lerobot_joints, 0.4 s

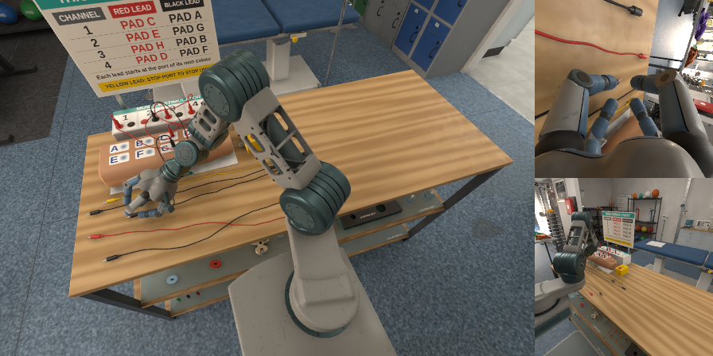R joints 11 -45 41 116 -44 -8 -8, 457 405 867, -6 80 -60, 68 47 56, 35, tips 0 -27 158, 27 0 157, 0 27 158, -27 0 158. Torso joints 566. Base. Head -18 56. Camera 8 141 1527, 53 -17 -83, -31 -95 0
{"j1.pos": 11.4, "j2.pos": -45.3, "j3.pos": 40.6, "j4.pos": 116.4, "j5.pos": -44.4, "j6.pos": -7.5, "j7.pos": -8.4, "grip.pos": 22, "thumb_x.pos": 0.0, "thumb_y.pos": -27.2, "thumb_z.pos": 157.6, "index_x.pos": 26.8, "index_y.pos": 0.0, "index_z.pos": 157.3, "middle_x.pos": 0.0, "middle_y.pos": 27.1, "middle_z.pos": 157.7, "ring_x.pos": -27.4, "ring_y.pos": 0.0, "ring_z.pos": 157.5, "t1.pos": 566.4, "forward.pos": 0.0, "left.pos": 0.0, "turn_left.pos": 0.0, "pan.pos": -18.1, "tilt.pos": 55.8}

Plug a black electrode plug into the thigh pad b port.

{"j1.pos": 9.7, "j2.pos": -45.2, "j3.pos": 44.0, "j4.pos": 114.8, "j5.pos": -43.7, "j6.pos": -10.2, "j7.pos": -8.6, "grip.pos": 22, "thumb_x.pos": 0.0, "thumb_y.pos": -27.3, "thumb_z.pos": 156.9, "index_x.pos": 26.5, "index_y.pos": 0.0, "index_z.pos": 157.8, "middle_x.pos": 0.0, "middle_y.pos": 27.1, "middle_z.pos": 157.6, "ring_x.pos": -27.5, "ring_y.pos": 0.0, "ring_z.pos": 157.5, "t1.pos": 566.4, "forward.pos": 0.0, "left.pos": 0.0, "turn_left.pos": 0.0, "pan.pos": -18.0, "tilt.pos": 55.8}
